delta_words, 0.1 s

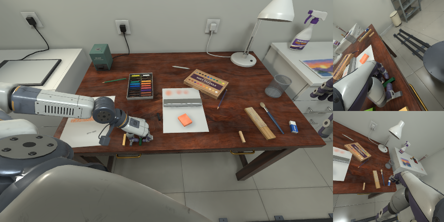R 337 244 196, 0 100 0, 47 0 88, 96, tips 15 -12 123, 21 106 124, 4 106 125, -13 107 122, -28 104 102. L -112 573 292, -3 100 0, -100 -3 -1, 5, tips 18 -32 106, 18 -62 108, 6 -43 74, -10 -40 66, -21 -39 60. Base. Camera 1324, 0 78 63, 100 0 0

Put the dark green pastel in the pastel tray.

L right 0 close 4t499495500i500505500m500500499r500500499l500500499 B500500500
